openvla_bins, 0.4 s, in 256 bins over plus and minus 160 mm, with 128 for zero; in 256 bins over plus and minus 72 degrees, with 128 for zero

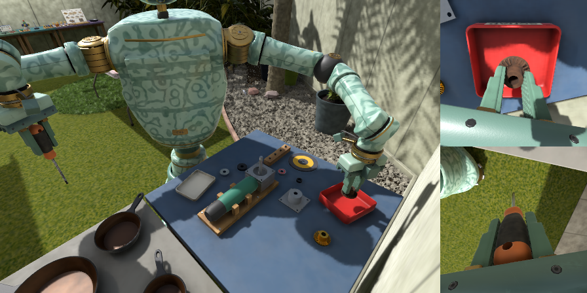R -446 -1 578, 2 81 59, -39 55 -74, 30. L 387 122 672, 5 81 58, 97 -17 15, 22. Base. Camera 585, -5 -81 -58

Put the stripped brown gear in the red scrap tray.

128 128 128 128 128 128 0 128 130 129 128 128 128 0 128 128 128
